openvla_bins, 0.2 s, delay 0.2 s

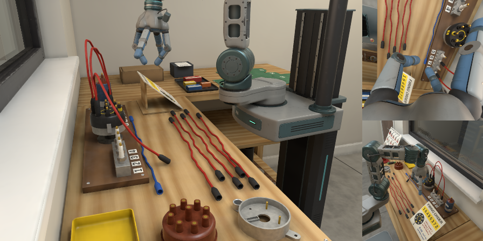R -102 -205 1051, -7 98 21, -97 -11 22, 25, tips 0 -22 157, 124 0 138, 0 22 158, -124 0 138. Base. Camera 1283, -2 -93 -36

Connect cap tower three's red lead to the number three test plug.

142 145 113 121 88 111 39 128 128 128 128 128 128 128 128 128 128 128 128 128 128 128
